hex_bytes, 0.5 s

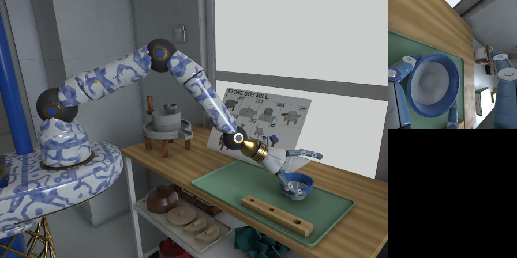R 320 445 812, 84 55 -1, 27 -42 -87, 124, tips 0 -68 145, 71 41 146, -51 32 146. Base. Camera 521, -1 32 95, 100 4 0

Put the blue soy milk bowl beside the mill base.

9357CA6538CD85F7663B6800800800800800800800800800800800800
